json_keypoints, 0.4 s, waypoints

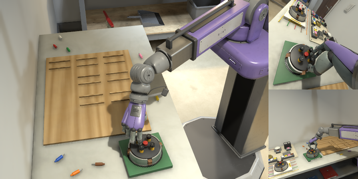R 656 246 945, -1 0 -100, 64 77 0, 30, tips 13 24 121, 24 70 123, 4 69 122, -8 32 78, -19 33 70. Base. Camera 997 915 1847, -32 -67 -67, -90 43 0
{"arm": {"points": [656.4, 246.2, 1065.2, 639.4, 227.0, 945.3, 671.8, 265.6, 945.2], "thumb": [13.3, 24.2, 121.4], "index": [24.5, 69.9, 123.0], "middle": [4.1, 69.1, 122.1], "ring": [-8.4, 31.8, 77.8], "little": [-18.6, 32.6, 70.3]}, "base": [0.0, 0.0, 0.000]}

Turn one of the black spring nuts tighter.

{"arm": {"points": [656.5, 246.0, 1073.7, 642.8, 225.6, 953.8, 668.7, 266.8, 953.7], "thumb": [14.7, 25.6, 122.3], "index": [23.5, 68.8, 122.9], "middle": [6.3, 69.1, 123.0], "ring": [-8.8, 30.9, 76.8], "little": [-18.2, 32.3, 70.0]}, "base": [0.0, -0.1, 0.000]}
